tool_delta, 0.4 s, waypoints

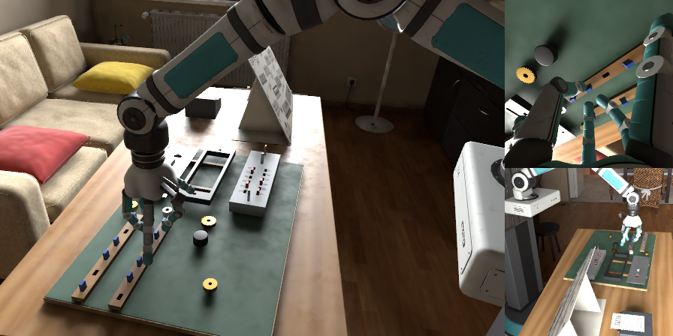R -172 530 621, 0 100 0, -98 0 21, 26, tips 0 -21 147, 111 -36 131, 12 17 147, -12 17 147, -113 -36 129. Base. Camera 591, 3 53 85, 100 -5 0

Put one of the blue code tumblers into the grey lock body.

R499500507500500500501t500500500i502499498m500500500r500499500l500500500
